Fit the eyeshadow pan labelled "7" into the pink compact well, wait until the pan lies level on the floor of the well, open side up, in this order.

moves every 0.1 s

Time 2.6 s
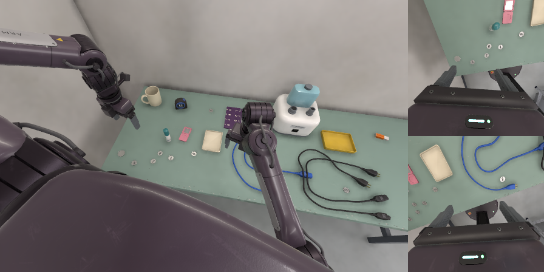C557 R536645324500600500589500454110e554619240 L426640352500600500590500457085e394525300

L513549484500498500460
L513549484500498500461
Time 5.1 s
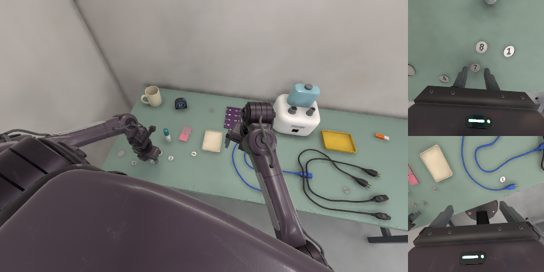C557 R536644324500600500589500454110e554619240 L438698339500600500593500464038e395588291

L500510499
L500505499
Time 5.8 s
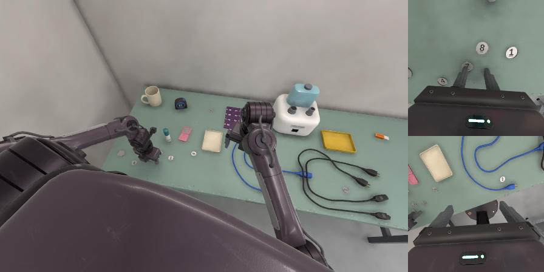C557 R536645325500600500589500454110e553619241 L437699340499600500593501464038e396590291

L500495498
L499487499
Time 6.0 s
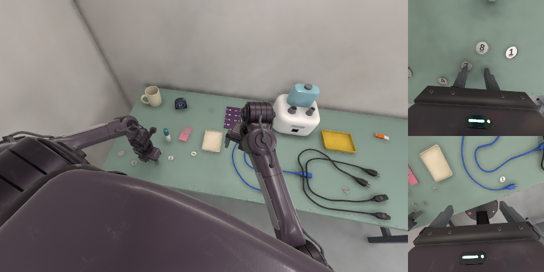C557 R536645324500600500589500454110e554619241 L437699340499600500593501464038e396589291

L493485506
L486489510
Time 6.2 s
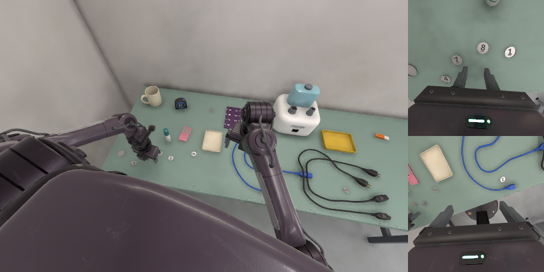C557 R536644324500600500589500454110e554619240 L436696341500600500593500464038e395587291

L490493507
hold
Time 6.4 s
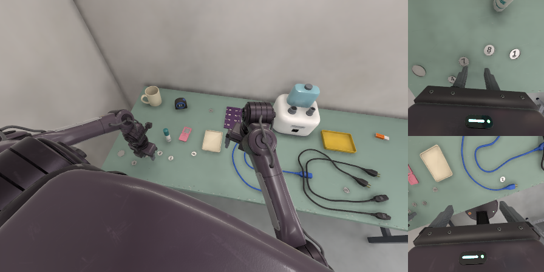C557 R536644324500600500589500454110e554619240 L433694343500600500593500464038e394586292

L500499499
hold
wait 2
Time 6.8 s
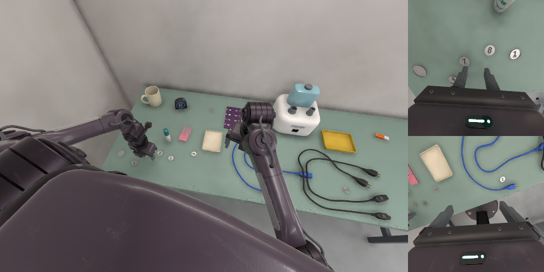C557 R536644324500600500589500454110e554619240 L433694343500600500593500464038e394586292

hold
L501500498
hold
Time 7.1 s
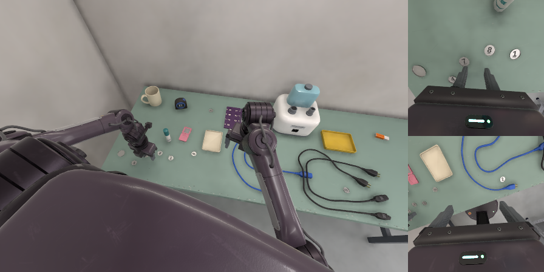C557 R536644324500600500589500454110e554619240 L433694343500600500593500464038e394586292

hold
hold
L492498505
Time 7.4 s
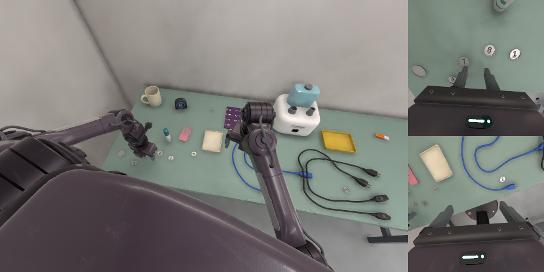C557 R536644324500600500589500454110e554619240 L433694343500600500593500464038e394586292

L485498512
L486505512
